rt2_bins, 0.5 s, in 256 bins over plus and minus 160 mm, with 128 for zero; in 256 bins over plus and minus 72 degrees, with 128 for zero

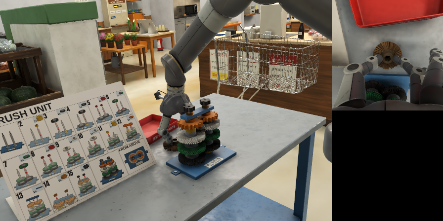R 619 306 837, 12 3 -99, 20 -98 -1, 27, tips 0 -26 175, 30 114 166, 0 24 177, -30 112 167. Base. Camera -225 771 1306, 83 -43 -35, -49 -87 -9

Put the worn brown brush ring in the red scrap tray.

0 131 128 150 128 128 128 235 128 128 128 128 122 132 128 128 128 128 122 131 128 128 128
